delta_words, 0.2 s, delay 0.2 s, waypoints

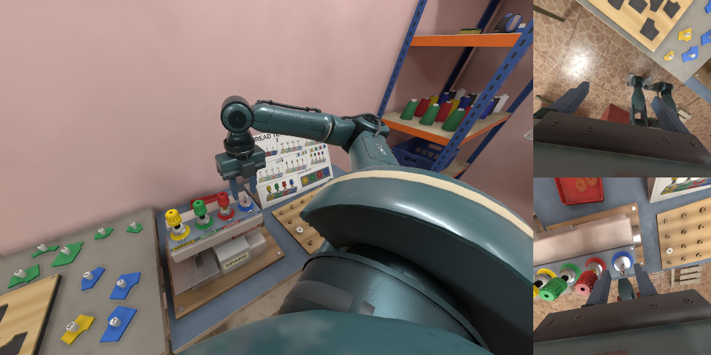R -61 323 363, 0 100 -1, 86 1 51, 41. L -436 229 -158, 0 100 0, 63 0 78, 110. Base. Head -51 37. Camera 1340, 0 60 80, 100 0 0

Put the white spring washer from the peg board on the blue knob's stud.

R right 5 up 40 tipaway 0 B500501500 E501500
